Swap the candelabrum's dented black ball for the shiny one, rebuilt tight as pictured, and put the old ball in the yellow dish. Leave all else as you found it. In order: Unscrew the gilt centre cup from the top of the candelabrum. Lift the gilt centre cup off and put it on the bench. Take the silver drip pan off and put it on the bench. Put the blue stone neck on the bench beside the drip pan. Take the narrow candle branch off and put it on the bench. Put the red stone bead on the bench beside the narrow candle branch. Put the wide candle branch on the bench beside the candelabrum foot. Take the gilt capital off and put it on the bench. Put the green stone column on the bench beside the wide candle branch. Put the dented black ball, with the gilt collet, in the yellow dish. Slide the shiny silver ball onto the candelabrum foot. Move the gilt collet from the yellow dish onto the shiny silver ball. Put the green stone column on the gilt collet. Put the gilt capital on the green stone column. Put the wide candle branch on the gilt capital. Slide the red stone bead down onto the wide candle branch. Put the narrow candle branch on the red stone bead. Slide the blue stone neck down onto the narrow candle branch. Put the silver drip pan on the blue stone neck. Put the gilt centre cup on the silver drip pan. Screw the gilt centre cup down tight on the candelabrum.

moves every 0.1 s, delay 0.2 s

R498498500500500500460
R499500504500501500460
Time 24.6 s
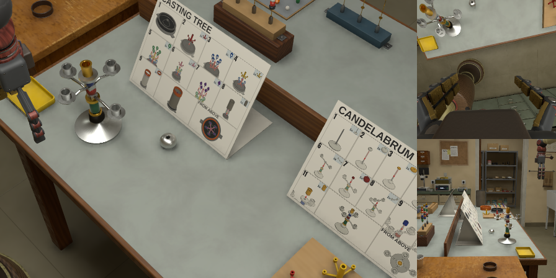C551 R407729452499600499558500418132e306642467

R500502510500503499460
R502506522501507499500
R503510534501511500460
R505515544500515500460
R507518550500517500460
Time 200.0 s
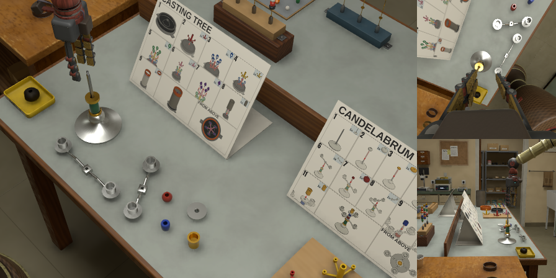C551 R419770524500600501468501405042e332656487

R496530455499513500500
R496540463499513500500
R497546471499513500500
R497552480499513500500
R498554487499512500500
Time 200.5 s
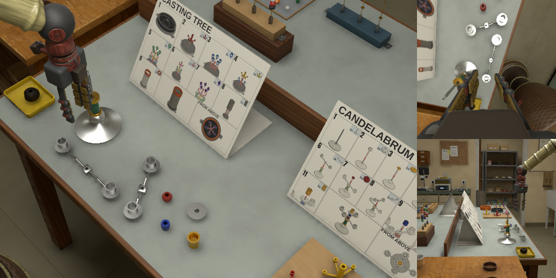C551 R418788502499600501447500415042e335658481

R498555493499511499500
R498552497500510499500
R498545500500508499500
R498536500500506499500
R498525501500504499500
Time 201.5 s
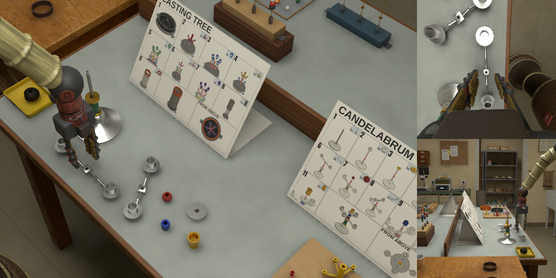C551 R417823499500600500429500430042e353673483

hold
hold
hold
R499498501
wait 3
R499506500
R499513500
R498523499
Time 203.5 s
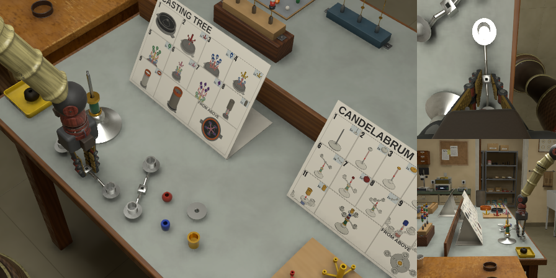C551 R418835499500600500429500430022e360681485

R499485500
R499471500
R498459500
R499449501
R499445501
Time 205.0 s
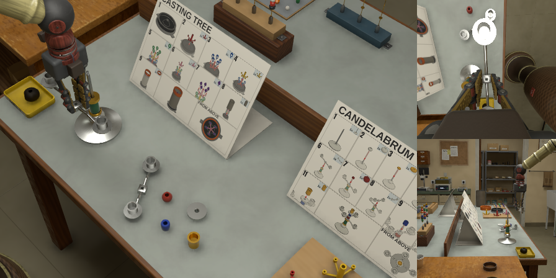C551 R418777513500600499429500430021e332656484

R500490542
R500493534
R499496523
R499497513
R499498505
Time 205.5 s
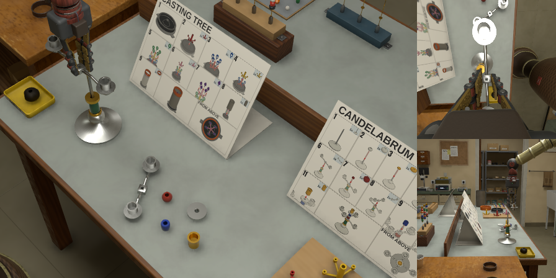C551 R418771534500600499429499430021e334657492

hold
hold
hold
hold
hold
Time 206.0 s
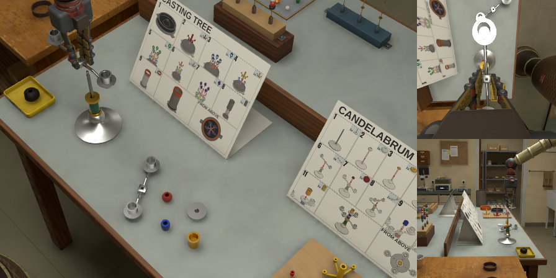C551 R418771536500600500429500430021e334658492

R500498498
hold
hold
R499497499
hold
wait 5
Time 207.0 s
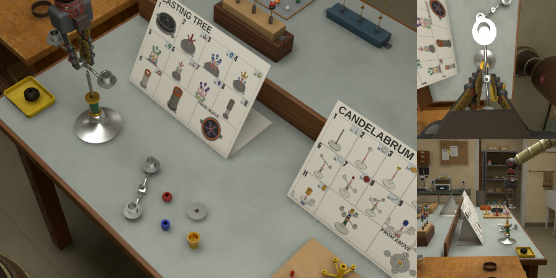C551 R419771536500600500429500430021e334658492

R501502501
R504507504
R505513505
R504516504
R501516501
R499513499
R498511498
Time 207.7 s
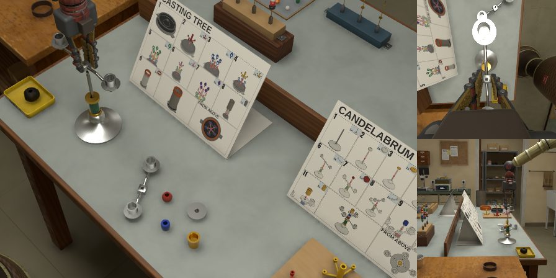C551 R421777538500600499429499430021e339661495

R499512499
R500518499
R500524499
R499531499
R499533499
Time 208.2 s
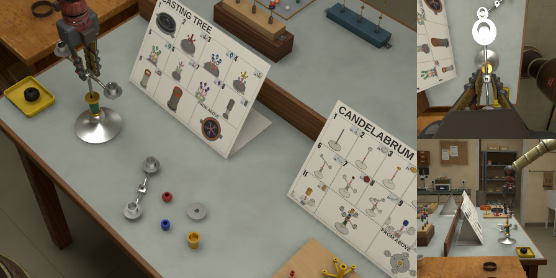C551 R421786538500600500429500430021e342664496

R499530498
R499523498
R499515498
R499509498
hold
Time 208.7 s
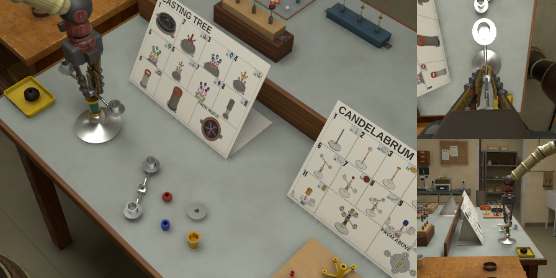C551 R421802538500600500429500430021e347669499

R499499498
hold
hold
R499499498500500500514
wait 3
R499499499
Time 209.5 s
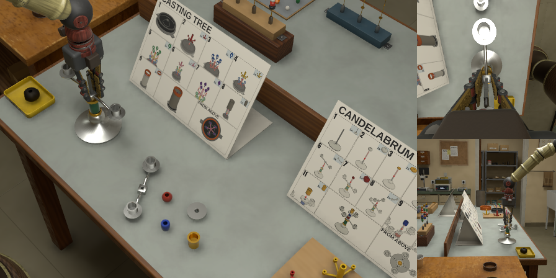C551 R421803538500600500429500430022e348670499

hold
hold
R499499499
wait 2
R499493499
R499484499
R499469500
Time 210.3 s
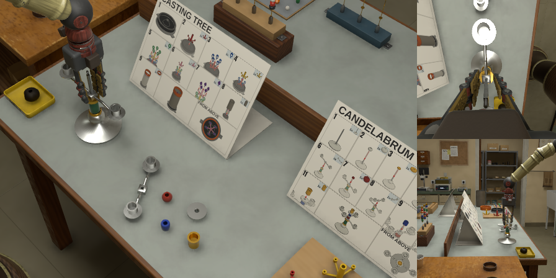C551 R421804538500600500429500430035e348670499

R499457499
R500447500
R501444498500500500510
R505447494500499501500
R511456486500497501500
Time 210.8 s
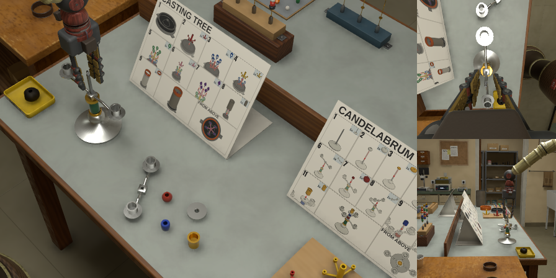C551 R420785538500600500429500430035e339661495

R523473473500495501500
R532488462500493500500
R537498455500492500500
R537499454499491500500
R537498455499491500500
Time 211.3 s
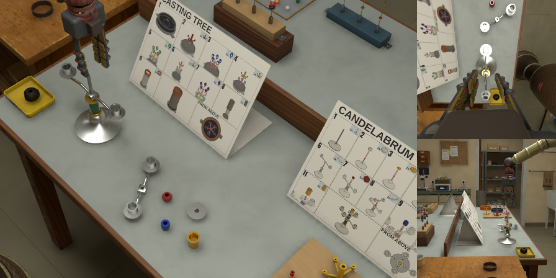C551 R431770526500600501435500424045e343660489

R536499456499491499500
R535500456500492499500
R535502456500491499500
R535506456499491499500
R534513458499490499500
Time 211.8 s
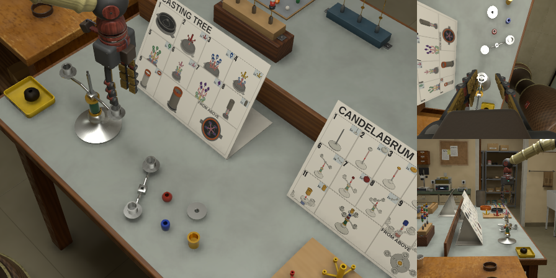C551 R450770504499600501447500415045e356667482

R532521461499489499500
R529528465499488499500
R523538471499488499500
R518545477500489498500
R511551484500489498500
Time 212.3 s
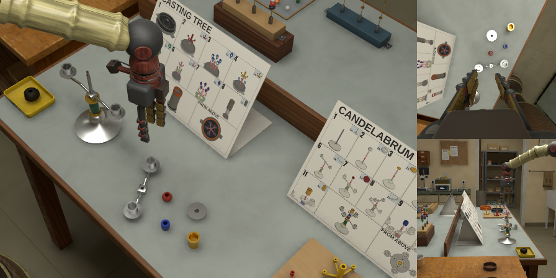C551 R468780483499600500465500406045e371679474

R506553490499490499500
R502554495499491499500
R500552499500492499500
R498546501500493499500
R498537501500494499500
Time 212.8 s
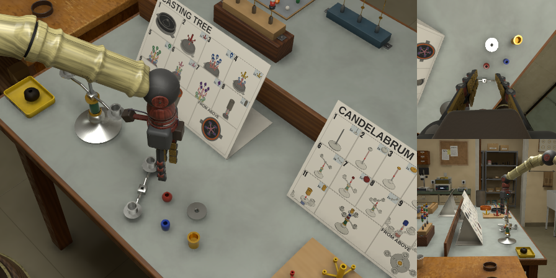C551 R473807476499600500483500402045e381693472

R498524501500496498500
R497514501500497499500
R497505501
hold
hold
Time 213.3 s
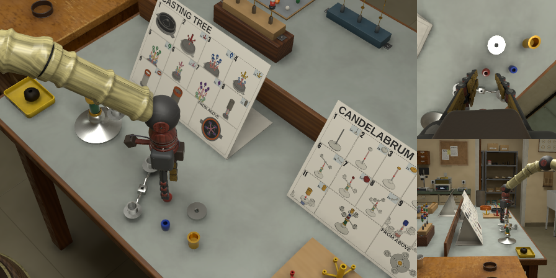C551 R473823477499600500491500400045e384699472

hold
R499498500
hold
R498498501
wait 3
R499504500
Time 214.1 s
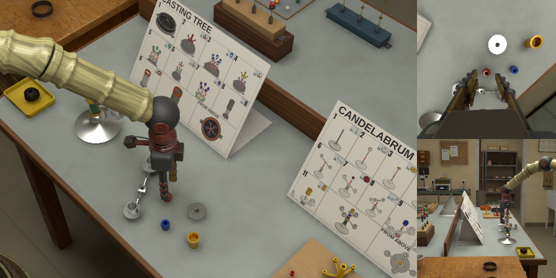C551 R473823477499600500491500400045e384699473

R499512500
R498521500
R498524501500500499467
R498520501
R498512500
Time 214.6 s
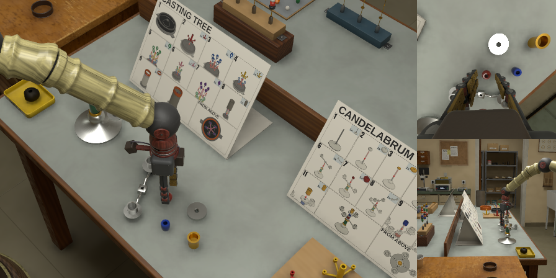C551 R473831477499600500491500400045e386704473

R499504500
hold
hold
hold
hold
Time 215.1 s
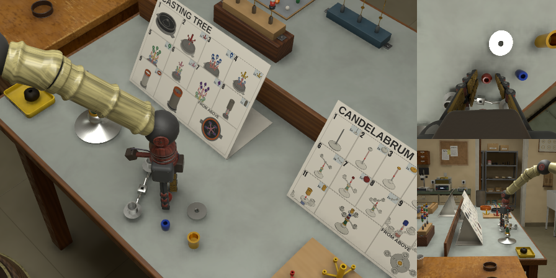C551 R473835477500600500491500400041e387706473

hold
hold
R498491500
R498482500
R499466500500498500500
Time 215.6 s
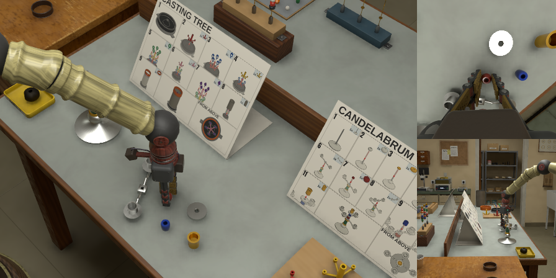C551 R473834477500600500491500400026e386705473

R499454500500495500500
R499445500500493500500
R499441500500492501500
R499439501500491501500
R497439503500491501500
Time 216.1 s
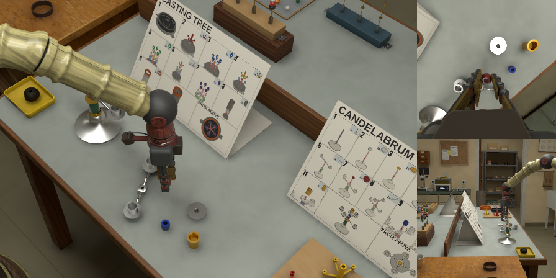C551 R473812477500600500500500400025e380693472

R494440507500491500500
R489441512500490500500
R483445519499489501500
R478450526499489501500
R472459533500489501500
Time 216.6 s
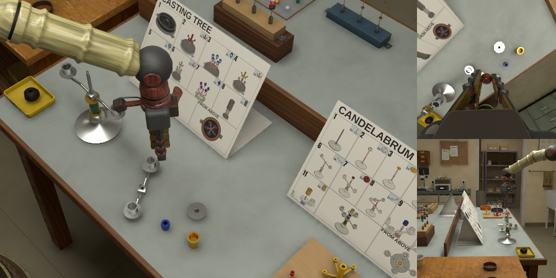C551 R469782481500600500517500401025e370678474

R467468538500489500500
R463478542500489500500
R461486545500490501500
R460493546501491501500
R461496546501492501500
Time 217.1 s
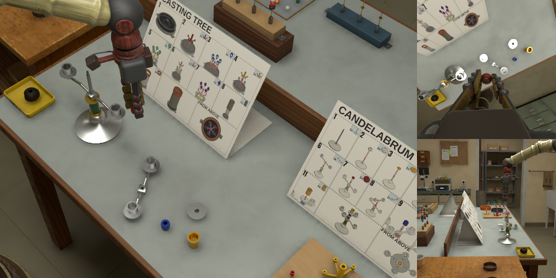C551 R453768501501600499536499407025e355666482

R460498546501492501500
R460498546501491501500
R460498545500492501500
R461499543500492501500
R467499538501493501500
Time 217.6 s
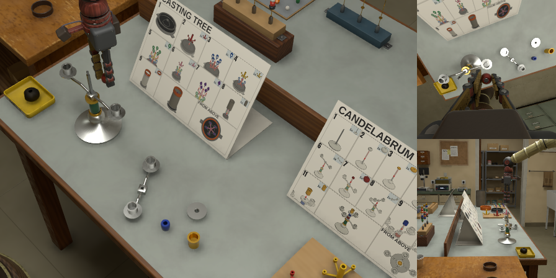C551 R433768524500600499549499413025e342660489

R473498531501494500500
R482498521
R488498512501498500500
R494499504501499501500
R498499500
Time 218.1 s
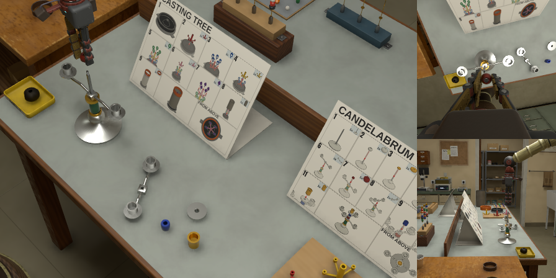C551 R421768538501600499556499417025e335658493

hold
hold
hold
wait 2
R499499498
hold
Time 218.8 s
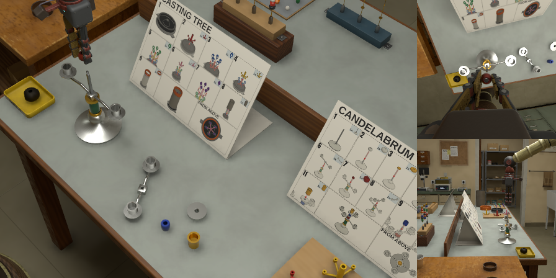C551 R420768539500600500557500418025e335658493

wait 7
R500505499
R500512499
R500521498
R500523499
R499521499
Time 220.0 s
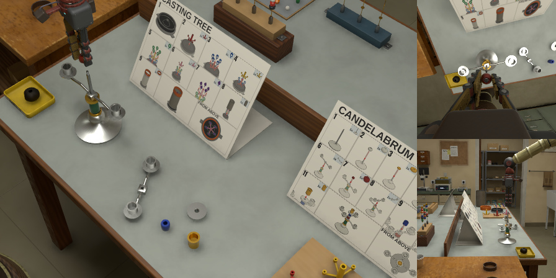C551 R420772538500600500557500418025e337659494

R499516499
R498514498
R499516498
R499524499
R500535499
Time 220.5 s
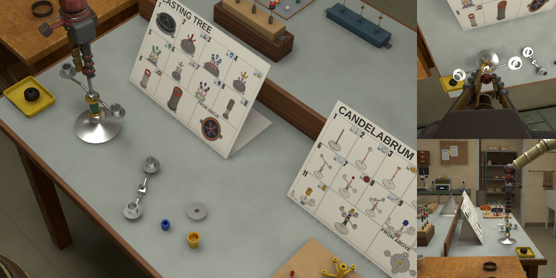C551 R420782538500600500557500418025e340662495

R499543499
R499532498
R498518498
R498509498
R498505498
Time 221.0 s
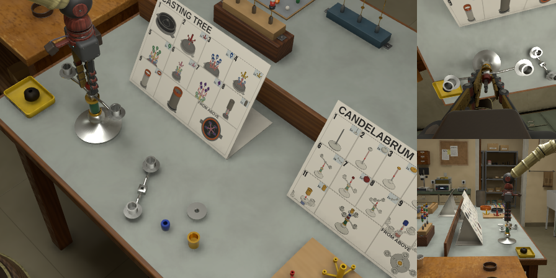C551 R421798539499600500557500418025e346667498

R499502498
hold
hold
R499499498500500500516
hold
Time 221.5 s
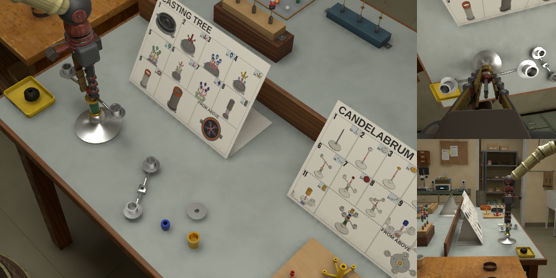C551 R421800539500600500557500418025e346668499

hold
hold
hold
hold
hold
hold
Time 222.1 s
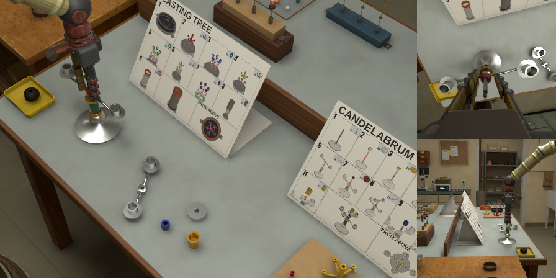C551 R421800538500600500557500418041e346668499

R499491499
R499482499
R500468499
R499456499
R500446499
R502444496500499500500
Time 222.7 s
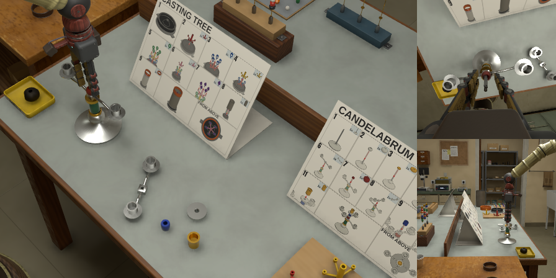C551 R421791538500600500557500418041e342664496

R510455484500497501500
R519470470499494501500
R527486458499492500500
R531495451500490500500
R531500448500490500500
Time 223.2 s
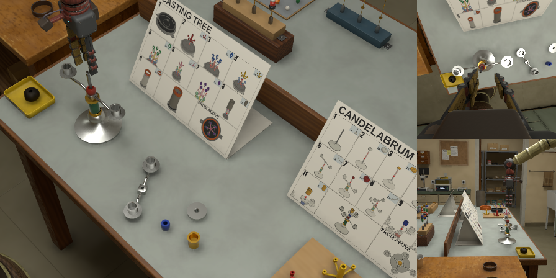C551 R426770530500600500562500421041e339659490

R531500449500490500500
R530504450499489499500
R530509451499489499500
R528519454499488499500
R526527458499487499500
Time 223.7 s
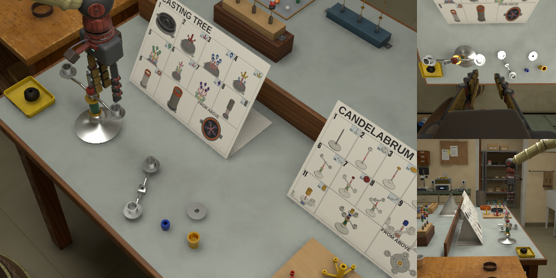C551 R442771505499600500575501434041e349663482

R522537464499486499500
R517544471499486499500
R511551480499487499500
R506555487500488499500
R502556494500489498500
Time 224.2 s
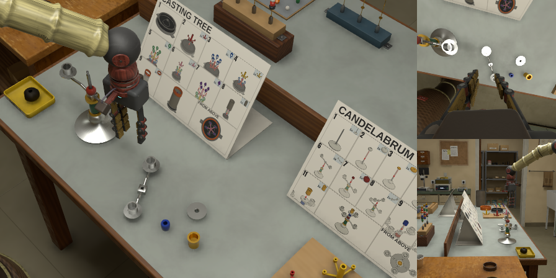C551 R455789486499600500589501454041e363674476

R499555497499490498500
R498548500499492499500
R497540501500493499500
R498527501500495499500
R498516501500497499500
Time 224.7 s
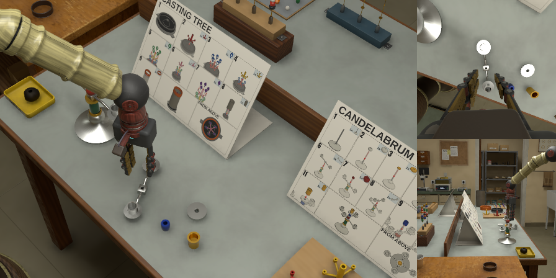C551 R457816483499600500595501470041e373686476

hold
R499500501
hold
hold
hold
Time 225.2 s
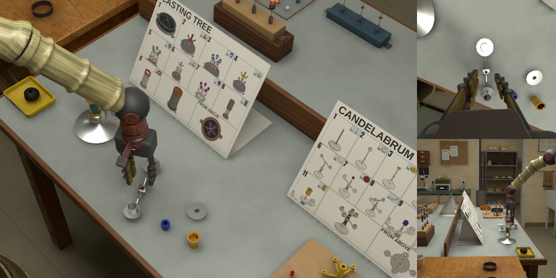C551 R456823483500600500596500474041e374689476

hold
R498498501
hold
hold
R499498501
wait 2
R498504500
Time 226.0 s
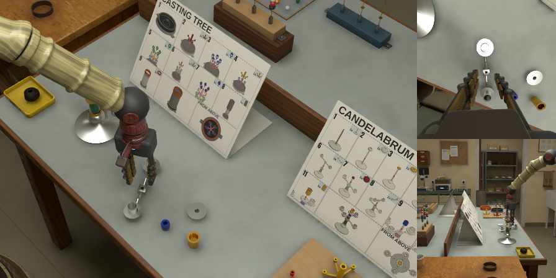C551 R456823483500600500596500474041e374689476

R498512500
R498522500
R499526500500500500471
R498522500
R498513500
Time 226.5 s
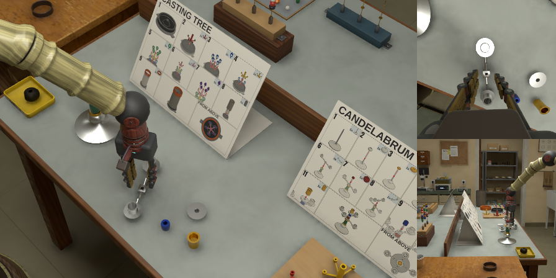C551 R456830483500600500596500474041e378694476

R498504500
hold
R499498500
hold
hold
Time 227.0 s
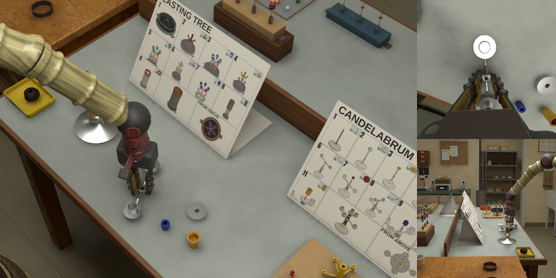C551 R456835483500600500596500474022e379696476

hold
R499492501
R499484501
R499470500
R498457500
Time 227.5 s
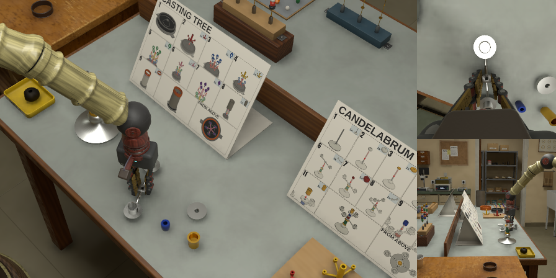C551 R456834483500600500596500474021e378694476

R499447500
R499443501
R499442501
R498442503
R496442507500502500500
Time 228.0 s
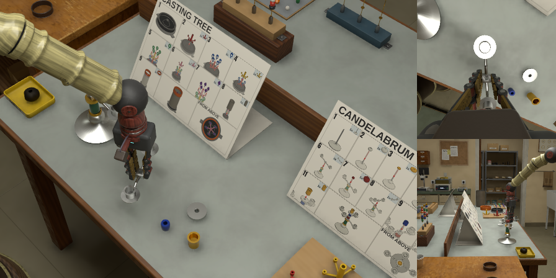C551 R456811483500600500596500474021e369681476

R493444512500503500500
R488447519500505501500
R483451525500507501500
R478459532500509501500
R475466538500510500500
